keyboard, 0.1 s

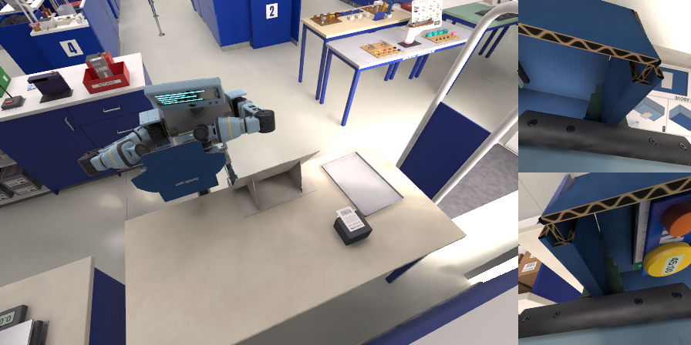R -513 907 689, 15 90 -41, 94 0 35, 9. L -274 906 780, 16 89 -42, 94 0 34, 9. Base. Camera 1065, -4 76 65, 100 5 0

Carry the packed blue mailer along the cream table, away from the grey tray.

R> x9 L> x3 B 1 -16 0.0
